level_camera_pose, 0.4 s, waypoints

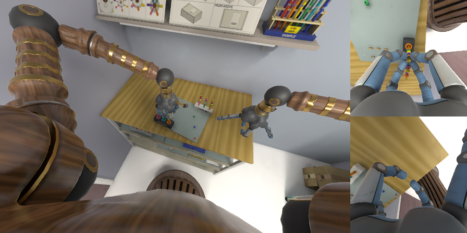R 402 629 317, 0 100 0, -40 0 -92, 18, tips 0 -19 163, 146 0 157, 0 19 163, -146 0 158. L -45 620 417, 0 100 0, 35 0 -94, 18, tips 0 18 179, 18 0 179, 0 -19 179, -18 0 178. Base. Camera 1619, 0 84 54, 100 0 0
R600657329500600500460500408018t500500500i500500500m500500500r500500500 L489655354500600500535500406018t500500500i500500500m500500500r500500500 B500500500

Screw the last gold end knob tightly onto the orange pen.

Rr501500501 L489655354500600500586500449016 B500501500
